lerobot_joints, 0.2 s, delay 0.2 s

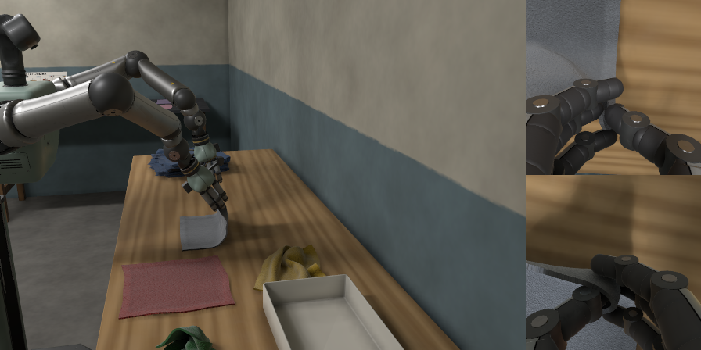R joints 113 31 -126 108 -44 -18 -122, 637 -118 136, 54 15 -83, 26 -96 0, 0, tips 0 -8 145, 23 -7 143, 0 9 149, -23 -4 143. L joints 114 17 -126 89 -57 10 72, 642 114 139, 25 0 -97, 0 100 0, 0, tips 0 2 141, 23 -2 143, 0 -16 148, -23 -2 144. Torso joints 704. Base. Camera 488 -1581 674, 19 94 -29, 98 -19 0
{"right_j1.pos": 113.3, "right_j2.pos": 31.1, "right_j3.pos": -126.1, "right_j4.pos": 108.4, "right_j5.pos": -43.6, "right_j6.pos": -17.8, "right_j7.pos": -122.3, "right_grip.pos": 0, "right_thumb_x.pos": 0.0, "right_thumb_y.pos": -8.2, "right_thumb_z.pos": 145.5, "right_index_x.pos": 23.0, "right_index_y.pos": -7.4, "right_index_z.pos": 142.9, "right_middle_x.pos": 0.0, "right_middle_y.pos": 8.5, "right_middle_z.pos": 149.0, "right_ring_x.pos": -23.0, "right_ring_y.pos": -4.2, "right_ring_z.pos": 143.4, "left_j1.pos": 114.4, "left_j2.pos": 17.2, "left_j3.pos": -125.9, "left_j4.pos": 88.7, "left_j5.pos": -57.3, "left_j6.pos": 10.0, "left_j7.pos": 71.6, "left_grip.pos": 0, "left_thumb_x.pos": 0.0, "left_thumb_y.pos": 2.2, "left_thumb_z.pos": 141.4, "left_index_x.pos": 23.0, "left_index_y.pos": -2.1, "left_index_z.pos": 143.5, "left_middle_x.pos": 0.0, "left_middle_y.pos": -15.9, "left_middle_z.pos": 148.1, "left_ring_x.pos": -23.0, "left_ring_y.pos": -2.4, "left_ring_z.pos": 143.6, "t1.pos": 704.0, "forward.pos": 0.0, "left.pos": 0.0, "turn_left.pos": 0.0}

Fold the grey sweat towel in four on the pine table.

{"right_j1.pos": 112.6, "right_j2.pos": 30.9, "right_j3.pos": -126.3, "right_j4.pos": 107.0, "right_j5.pos": -43.0, "right_j6.pos": -17.7, "right_j7.pos": -123.3, "right_grip.pos": 0, "right_thumb_x.pos": 0.0, "right_thumb_y.pos": 8.5, "right_thumb_z.pos": 136.7, "right_index_x.pos": 23.0, "right_index_y.pos": -7.7, "right_index_z.pos": 142.7, "right_middle_x.pos": 0.0, "right_middle_y.pos": -6.9, "right_middle_z.pos": 142.7, "right_ring_x.pos": -23.0, "right_ring_y.pos": -5.1, "right_ring_z.pos": 142.5, "left_j1.pos": 113.8, "left_j2.pos": 16.7, "left_j3.pos": -126.2, "left_j4.pos": 87.1, "left_j5.pos": -57.0, "left_j6.pos": 9.9, "left_j7.pos": 70.7, "left_grip.pos": 0, "left_thumb_x.pos": 0.0, "left_thumb_y.pos": -3.4, "left_thumb_z.pos": 138.6, "left_index_x.pos": 23.0, "left_index_y.pos": -2.9, "left_index_z.pos": 143.5, "left_middle_x.pos": 0.0, "left_middle_y.pos": -1.6, "left_middle_z.pos": 142.9, "left_ring_x.pos": -23.0, "left_ring_y.pos": -2.4, "left_ring_z.pos": 143.1, "t1.pos": 704.0, "forward.pos": 0.0, "left.pos": -0.1, "turn_left.pos": 0.0}
